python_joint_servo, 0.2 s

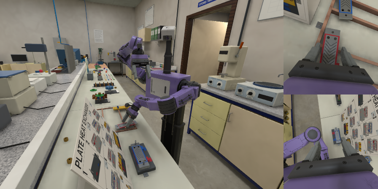R joints 136 14 85 86 109 75 -15, 429 131 1370, 22 55 -81, 93 -37 0, 67. L joints 86 8 72 114 11 98 74, 406 -83 967, 59 -13 -80, -22 -98 0, 67. Torso joints 839. Base. Camera 887 649 1505, -62 -71 -33, -76 66 2
right.servo_j([2.375, 0.252, 1.492, 1.499, 1.910, 1.317, -0.262])
right.gripper.move(0.067)
left.servo_j([1.499, 0.139, 1.263, 1.998, 0.194, 1.717, 1.288])
left.gripper.move(0.067)
torso.move(0.839)
base.move(0.000, 0.000, 0.000)

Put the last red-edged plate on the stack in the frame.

right.servo_j([2.375, 0.252, 1.492, 1.498, 1.910, 1.317, -0.262])
left.servo_j([1.497, 0.139, 1.262, 1.997, 0.193, 1.715, 1.289])
left.gripper.move(0.027)
